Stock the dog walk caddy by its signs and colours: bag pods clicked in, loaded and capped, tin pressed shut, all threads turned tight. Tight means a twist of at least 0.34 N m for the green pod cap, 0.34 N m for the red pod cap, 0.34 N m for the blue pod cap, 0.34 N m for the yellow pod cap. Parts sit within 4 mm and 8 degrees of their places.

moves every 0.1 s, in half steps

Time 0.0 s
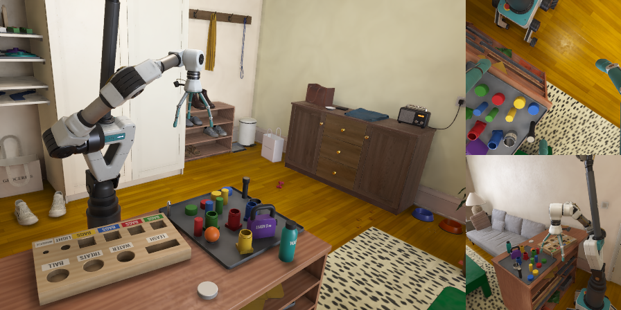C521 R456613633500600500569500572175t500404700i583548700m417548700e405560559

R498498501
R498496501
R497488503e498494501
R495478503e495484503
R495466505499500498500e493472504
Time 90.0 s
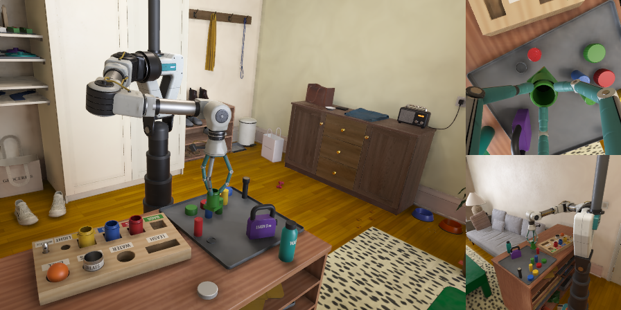C521 R490645529500600499524500597035t500477698i521512699m478513699e400564514

R489354502502502500500
R476366496502504500500
R459384492500508500500
R435420487500514502500
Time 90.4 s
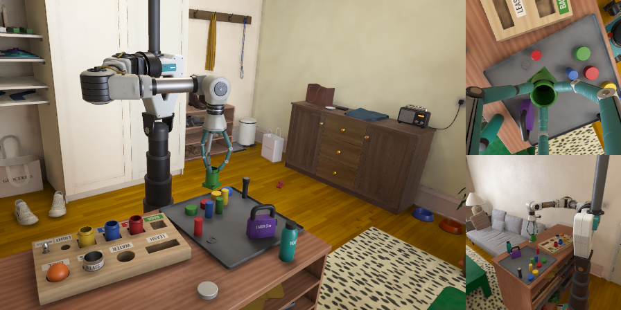C521 R487623529501600500526500597035t500477698i521512699m478513699e396555513

R418458483500518502500i472485489
R408498479501520502500
R407526478502520500500e403504502
R422536484500516500500
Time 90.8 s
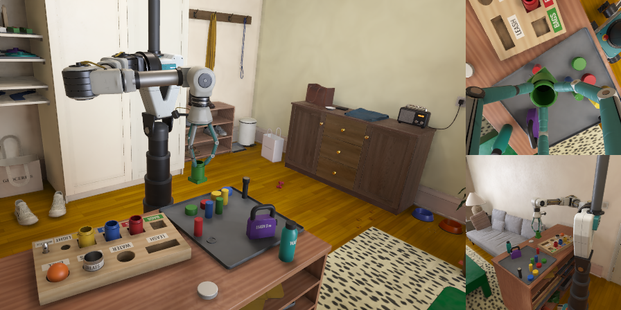C521 R473620525500600500536500593035t500477698i521513699m478513699e383554513

R441534488500512500500
R458528494500510502500
R464528494500508502500
R455538491500510502500
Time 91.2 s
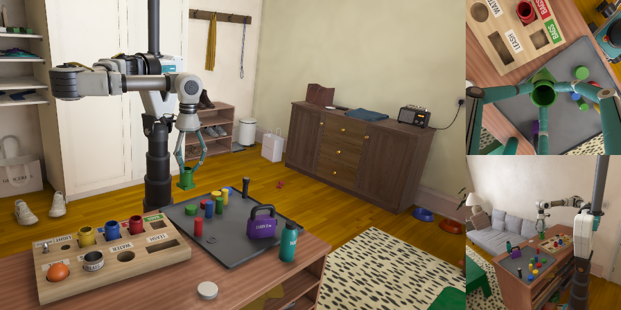C521 R465626523500600500542500591035t500477698i521513699m478513699e374555514

R437554487500512500500
R422574484500516500500
R412590481500518500500
R414604480500518500500
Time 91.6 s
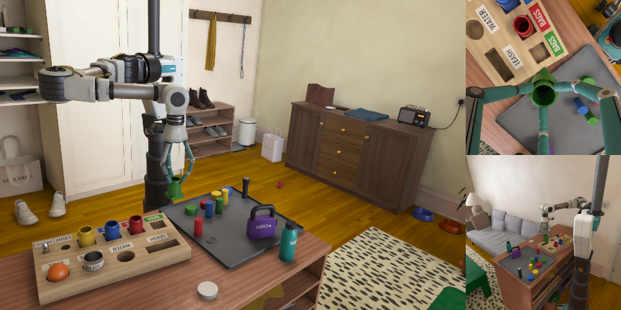C521 R455635521500600500548500588035t500477698i521513699m478513699e362559516

R422612484500518500500e427514524
R439610488500514500500
R459598492
R478578499
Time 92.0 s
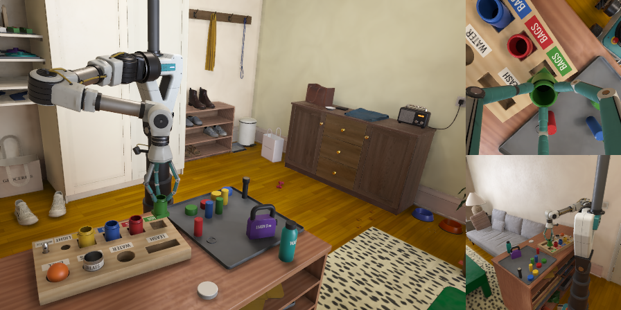C521 R444653518500600501556499583035t500477698i521513699m478513699e354561519

R489554502498502500500
R497528503
hold
R500502502t500518495i471485489m527485490
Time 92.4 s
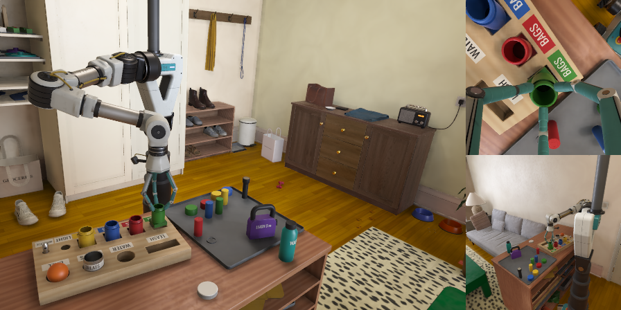C521 R442662517500600500557500582035t500477698i521513699m478513699e354563519

hold
hold
hold
R499498504500502500500
R499500504502506499500
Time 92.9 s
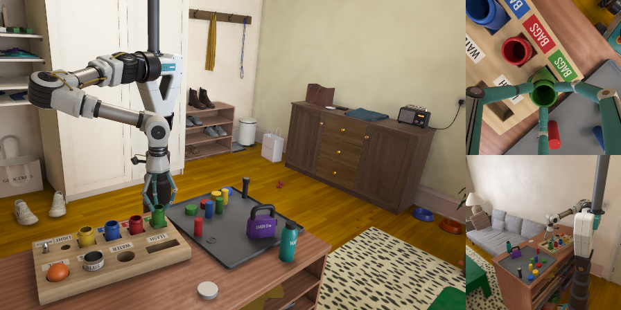C521 R442662517500600500557500582035t500477699i520513699m478513699e354563519

R499502504504508499500
R499506504
R501508504
R501510504
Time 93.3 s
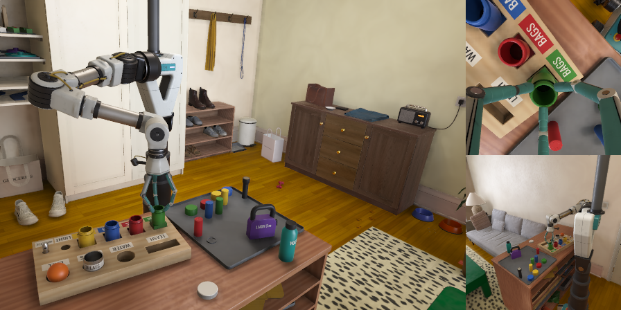C521 R442664518501600502560498580035t500477699i520513699m478513699e354563519

R501512504
R500512502
R500512502i471485488m528486490
R500510502
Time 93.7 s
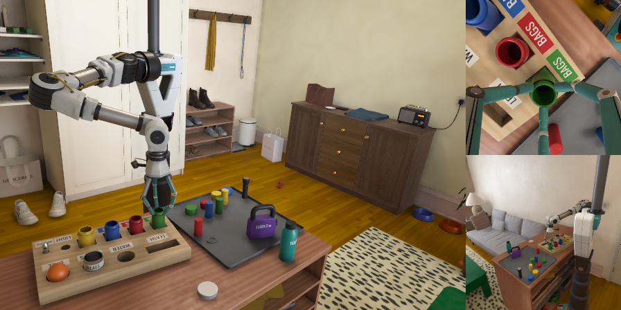C521 R442666517500600502560498580035t500477699i520513699m478513699e354564519

R499510504
R499510504
R499512504
R500510502
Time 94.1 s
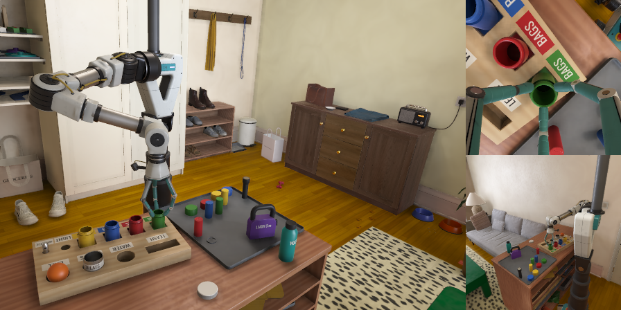C521 R441668518500600502560498580035t500477698i520513699m478513699e355565519

R500508502
hold
hold
R500506502
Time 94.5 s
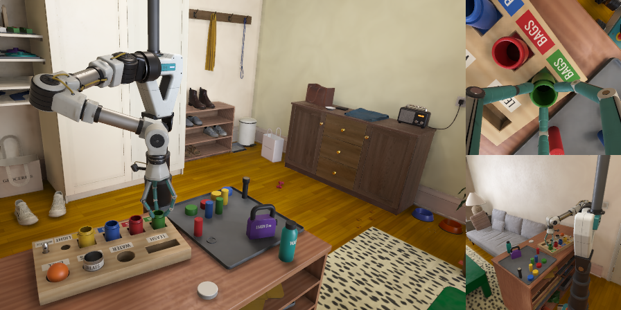C521 R442669517501600502560498580035t500477698i520513699m478513699e355565519

R500510502
R499516504
R499522504
R500524502
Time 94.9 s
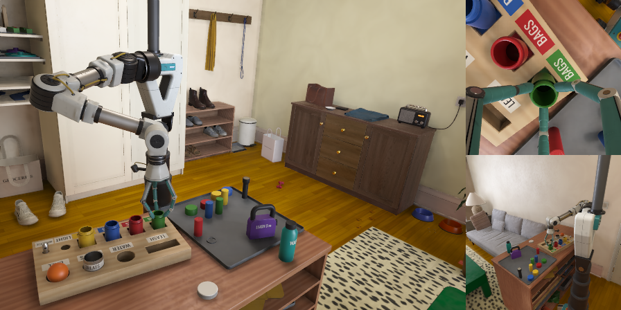C521 R442670518501600502560498580035t500477698i521513699m479513699e355566519

R500528502500500500500t500520494i474484490m526484490
R500528502
R500526502
R500518502
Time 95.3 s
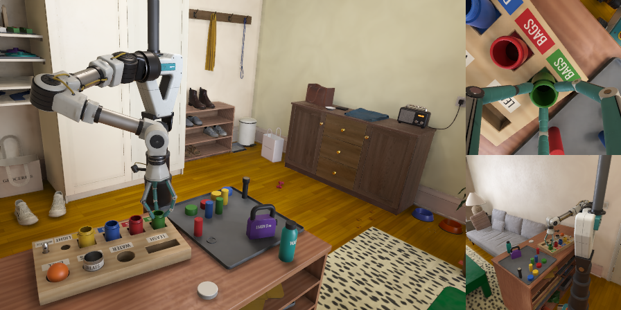C521 R442670518501600501560498580035t500477698i521512698m479512698e355566519

R498510501
R498502501
R498496501
R500494502
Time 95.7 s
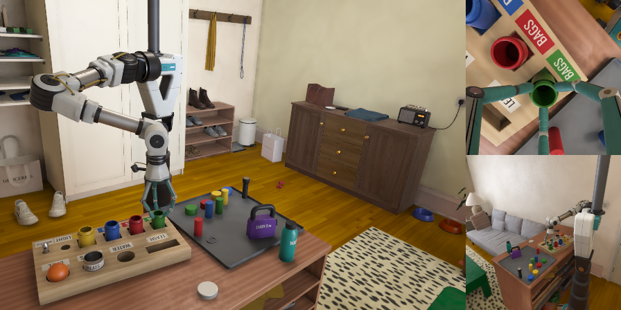C521 R442669518501600502560498580035t500477698i521513698m479513698e355566519

hold
hold
hold
R500496502t500510497i486492496m513492496
R500494502t500501500i499500500m500500501
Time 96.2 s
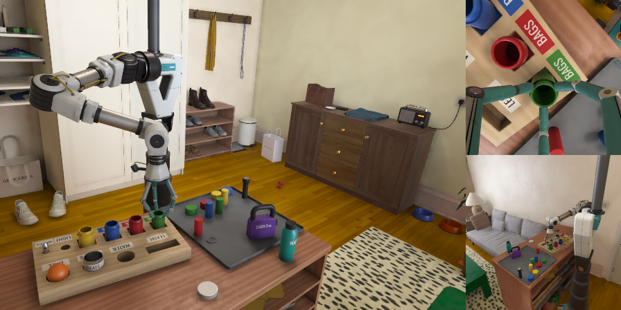C521 R442669518501600502560498580036t500477698i522513699m479513699e355566519

Rt500499500i501500500m499500500
R500492502t500498500i501500500m499500500
R500484502t500498500i501500500m499500500
R501474504t500498500i502501500m498501500
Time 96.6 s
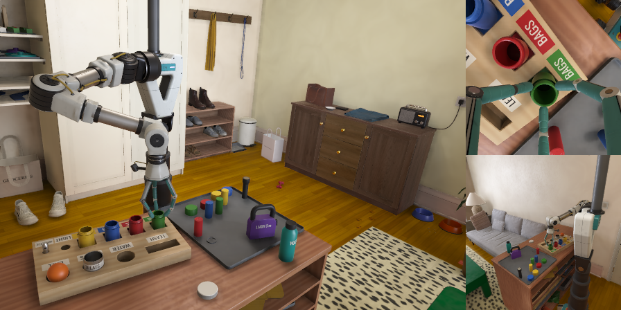C521 R442668517501600502560498580041t500474698i524514699m477514699e354565519

R511462515t500497500i503502499m497502499
R523456532t500499500i499500500m500500499
R544456556i499499500m501499500
R566462577t500500501m501499501e557504483
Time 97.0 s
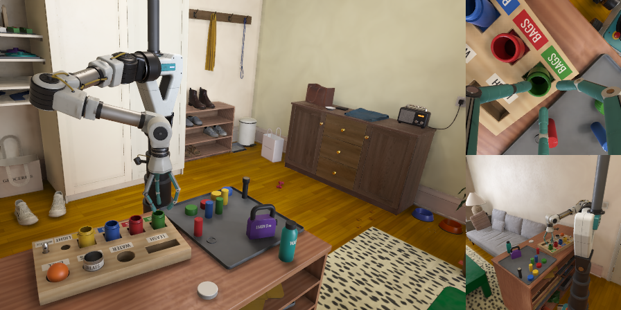C521 R445662521501600502560498580043t500473698i525515699m476514699e356565518

R580472595t500499501m500500501
R588482605
R592488608498500501500
R593494610
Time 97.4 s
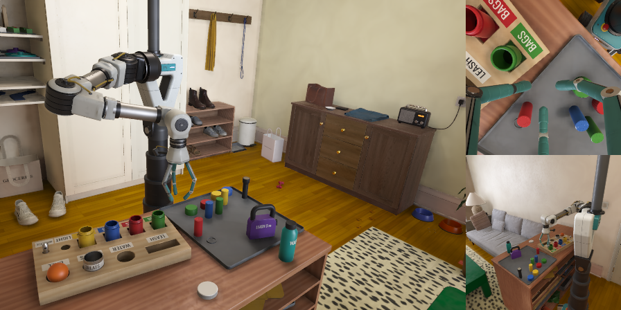C521 R458659536501600501560499580044t500472699i525514699m475514699e371567515

R595498611
R595498611e625528503
R593498610e625522509
R593498610e626520515
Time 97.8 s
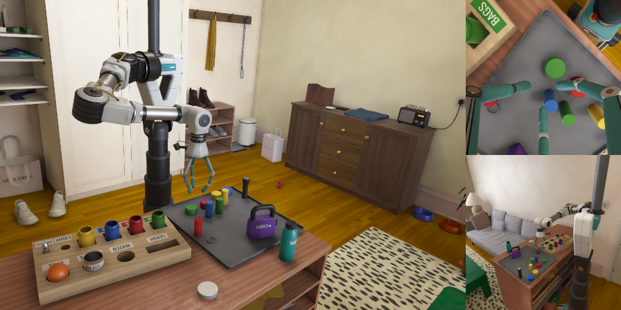C521 R474659553500600501560500580044t500472699i525514699m475514699e392572515

R593502610e626522523
R593504610
R591510610498500500500
R588516605
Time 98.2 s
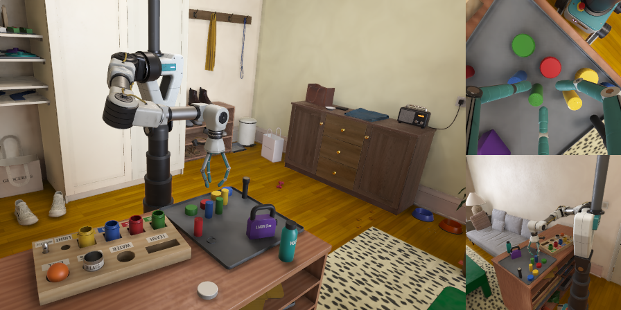C521 R489660571500600501560500580044t500472699i525514699m475514699e414576520

R577528592
R559536571
R537538546
R519532525
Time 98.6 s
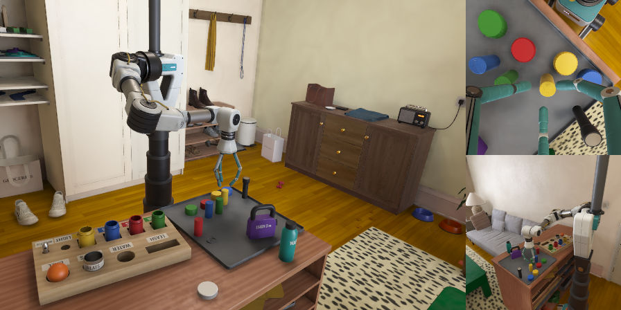C521 R500665583499600500560500580044t500472699i525514699m475514699e429582527

R506522512
hold
hold
hold
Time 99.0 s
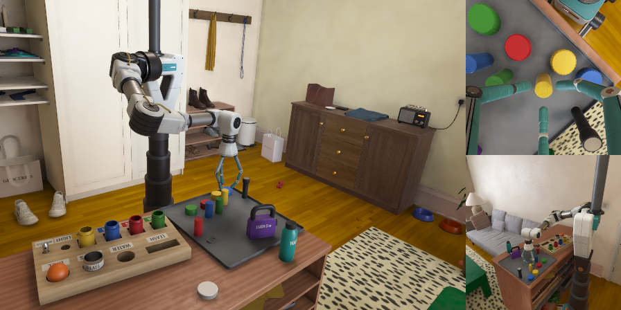C521 R501668584500600500560500580044t500472699i525514699m475514699e430583528

hold
R500510502
R500520502
R500530502
R500530502t500503500i499499500m502498500
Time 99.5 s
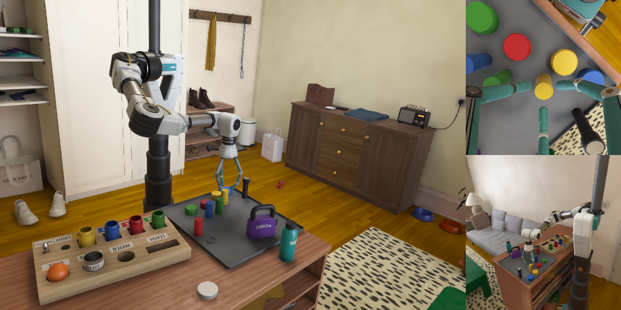C521 R501671584500600500560500580044t500472699i525514699m475514699e429585529

R500524502t500505500i497498500m504497500
Rt500505500m504498500
Rt500505500i497498500m504498500
Rt500505500i497498500m504498500
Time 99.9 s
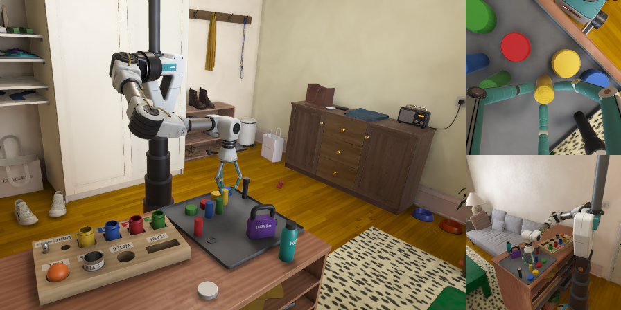C521 R501674584500600500560500580034t500478699i521512699m480512699e429586529

R499500504t500505500i497498500m504498500
Rt500505500i497498501m504498500
Rt500502499i497499499m503498499
Rt500506498i492496497m508495497
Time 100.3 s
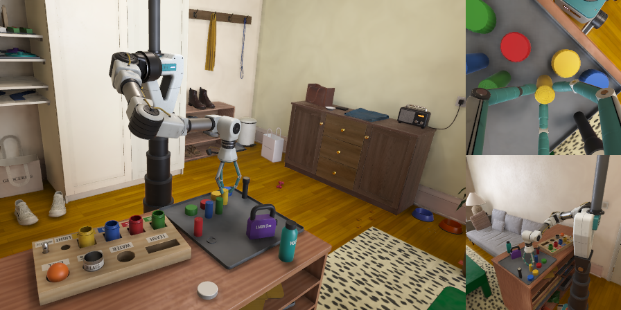C521 R501674584500600500560500580029t500481700i520511700m482511700e429587529

R500494502t500510496i487493495m513492495
R500482502i487492496m514492495
R493464496t500510497
R481444485e481464477
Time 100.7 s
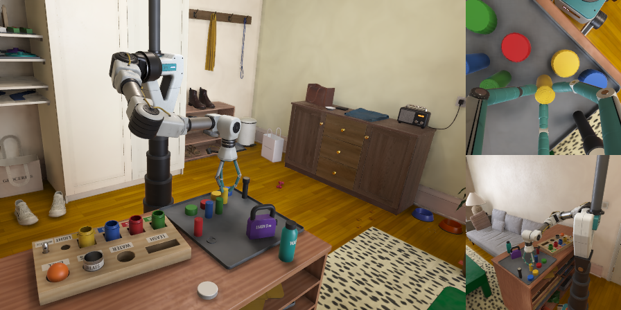C521 R501673584500600500560500580027t500482699i519511699m483510699e429586529

R459432464
R433430443i486492495
R413436424
R401448415
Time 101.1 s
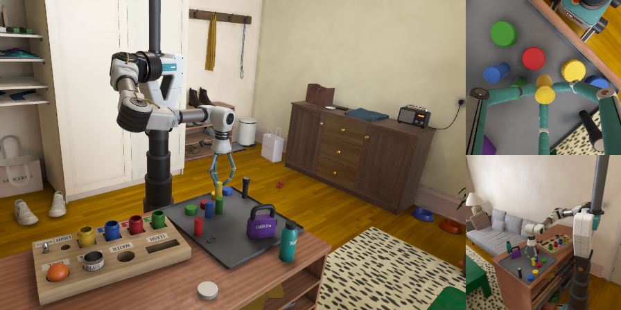C521 R492662576500600500560500580027t500482699i519511699m483510699e419579522

R396458408
R392468407
R392472407e353458472
R392474407e350456481
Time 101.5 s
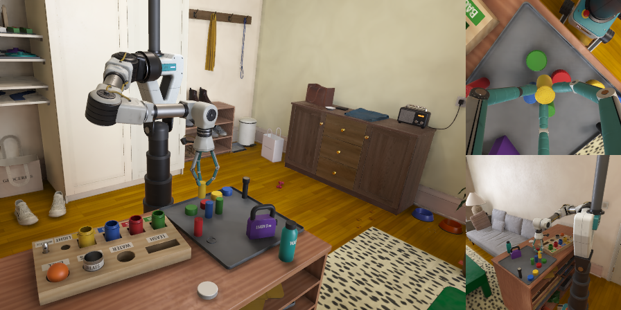C521 R475656561501600500560499580027t500482699i519511699m483510699e396573515

R392474407
R393476405
R391476405
R391476405
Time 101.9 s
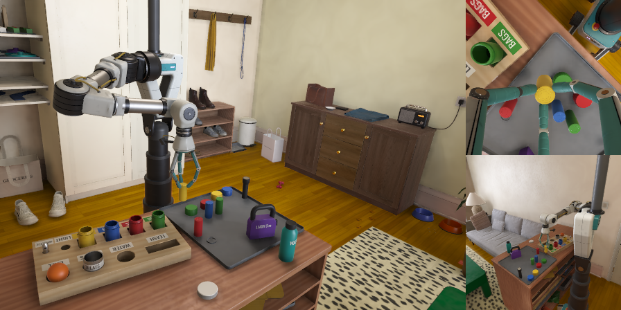C521 R460653547501600500560499580027t500482699i519511699m483510699e372566515

R390474406
R390474406
R392474407
R393476405
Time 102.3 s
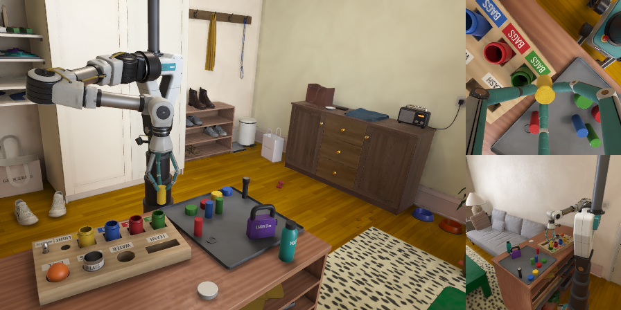C521 R442649531501600500560499580027t500482699i519511699m483510699e350560520

R393476405
R391474405
R391474405
R391474405
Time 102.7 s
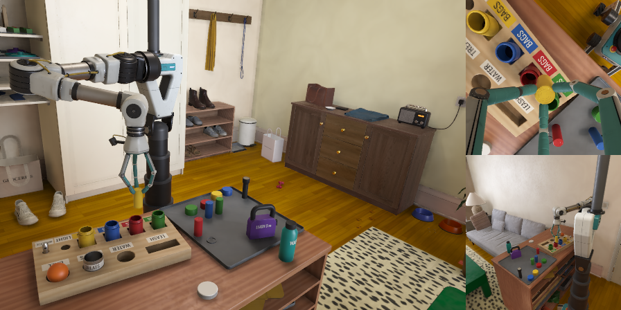C521 R424646515500600500560499580027t500482699i519511699m483510699e333555529

R391478405e431482550
R391480405e440488545
R392488407e451492542
R394498407e461494534
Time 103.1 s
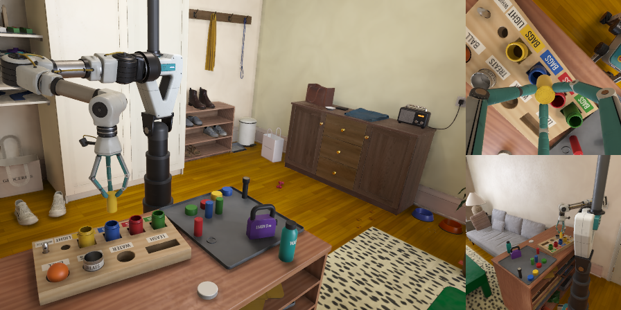C521 R404642497500600500560499580027t500482699i519511699m483510699e323552537

R406516418
R425534435498500501500
R450544459
R474542480
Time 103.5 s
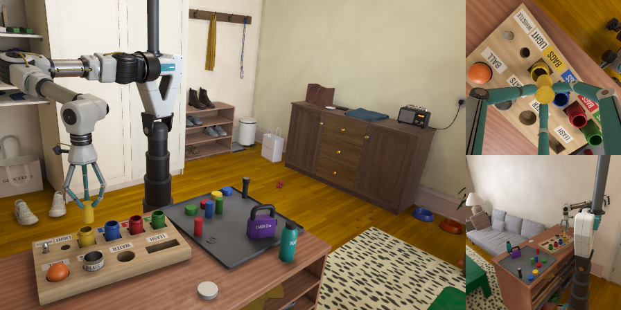C521 R391647485500600500560500580027t500482699i519511699m483510699e320552540

R489532493
Rt500508498i486493496
hold
hold
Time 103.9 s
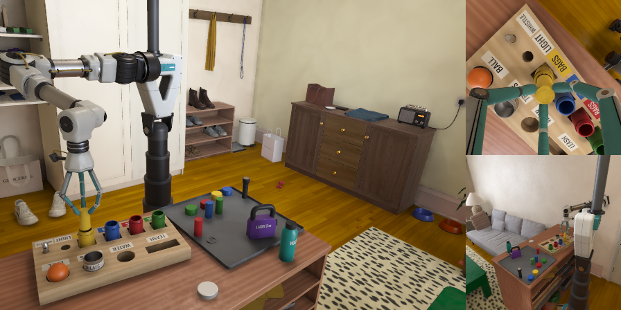C521 R390651484500600500560500580027t500482699i519511699m483510699e320552539

R499498504
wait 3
R500502502500500498500
R500506502501500496500
R500512502
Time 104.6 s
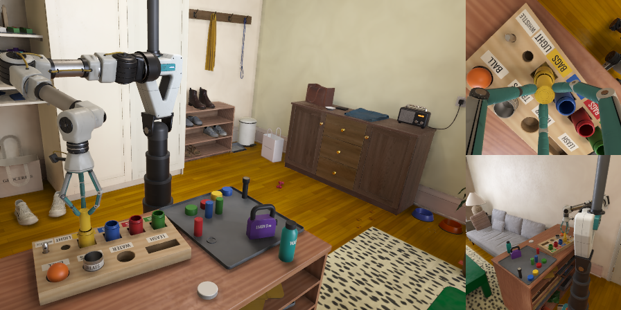C521 R390652484500600500560500580027t500482699i519511699m483510699e320552539

R500518502
R500528502
R500536502
R500540502
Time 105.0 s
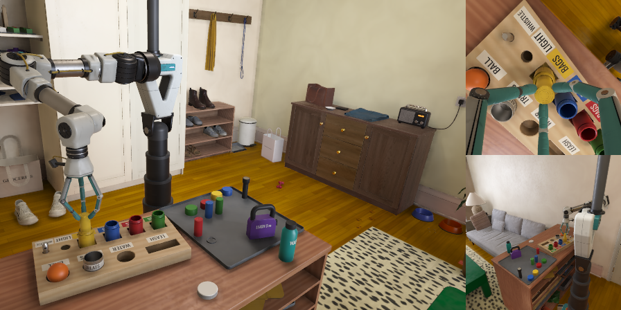C521 R390656484501600500560499580027t500482699i519511699m483510699e321552539

R501542502
R501540504
R499536504
R499528504
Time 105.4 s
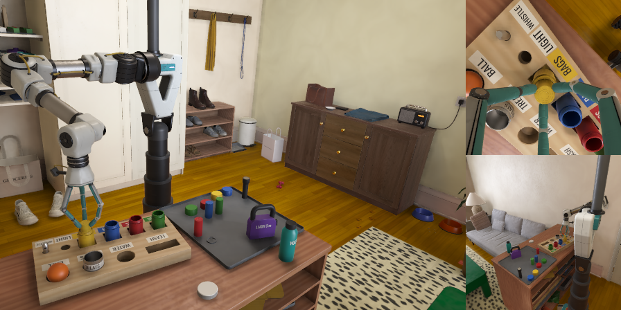C521 R390663484502600500560499580027t500482699i519511699m483510699e323553537

R499520504i487492496m514493495
R499512504
hold
hold
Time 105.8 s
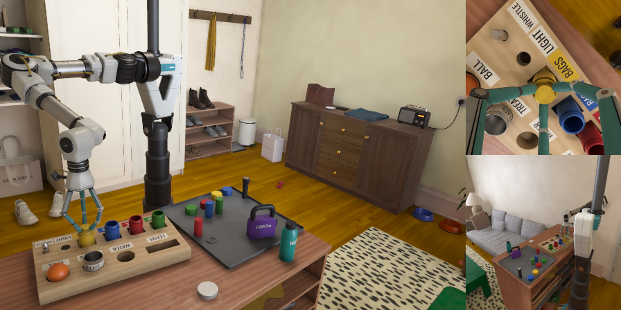C521 R390666484501600500560499580027t500482699i519511699m483510699e324553536

hold
R501496502t500507499i489494497m510495497
R501494502t500502499i496498499m503498499
Rt500499500i501500500m499500500
R499490504i501501500m499501500
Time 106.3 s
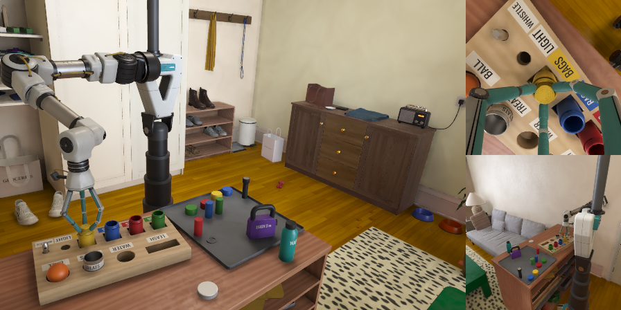C521 R390666484502600500560499580029t500481699i520511699m482511699e324553536

R499482504t500498500i501501500m499501500
R501472504t500500499m501500500
R515458514t500497500i502501500m498501500
R532448528t500492500i505503500m494503500
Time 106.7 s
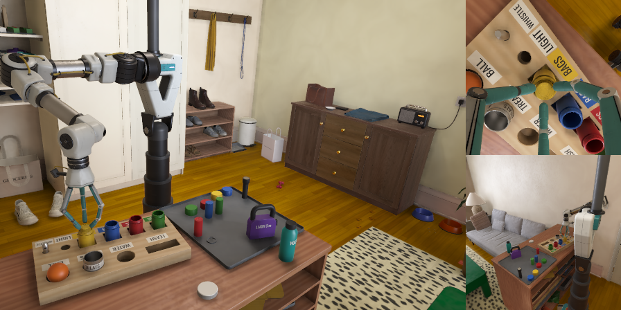C521 R390664484502600500560499580031t500480699i521512699m482511699e323553537

R563448548i503502500
R587456568
R606470580
R615482589m499500500
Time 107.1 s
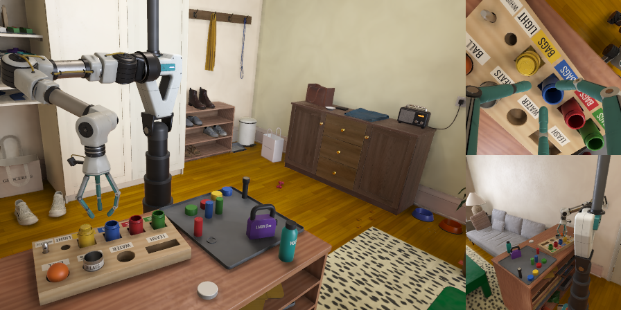C521 R400656491502600500560499580044t500472699i525514699m476514699e325553535

R618492591
R620498592
R620500592
R620500592e584524450
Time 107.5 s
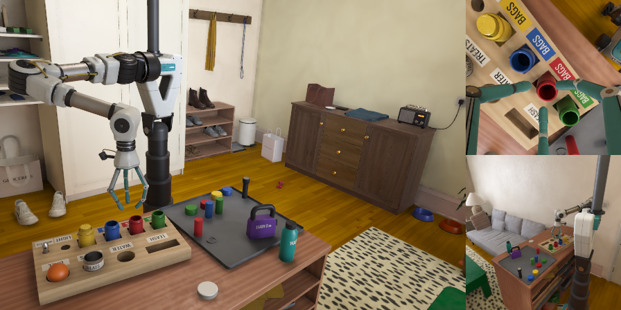C521 R419655505501600500560499580044t500472699i525514699m475514699e335557528

R620500592
R620500592500500500500
R620502592
R620502592
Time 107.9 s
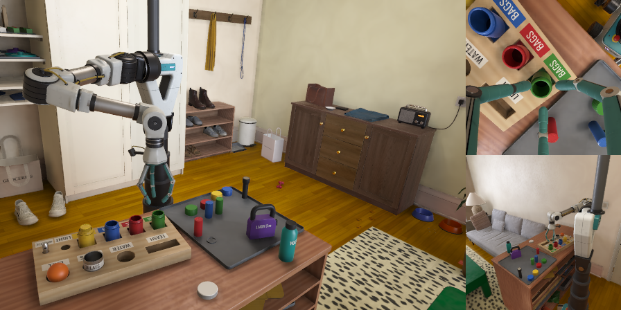C521 R441656521501600500560500580044t500472699i525514699m475514699e352561520

R620502592e625528468
R620502592500500500500e630524473
R620502592e634522480
R618506591
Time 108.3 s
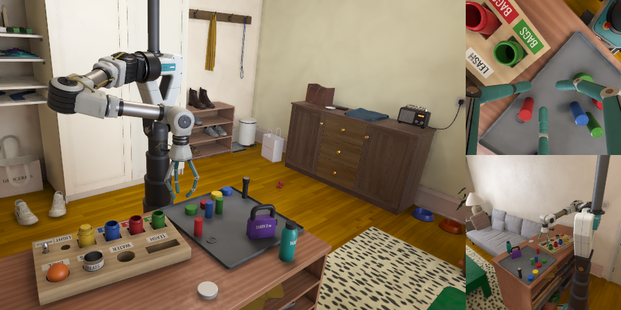C521 R461657536500600500560500580044t500472699i525514699m475514699e374566514

R618512591
R613522588500500500500
R599536577
R578548561
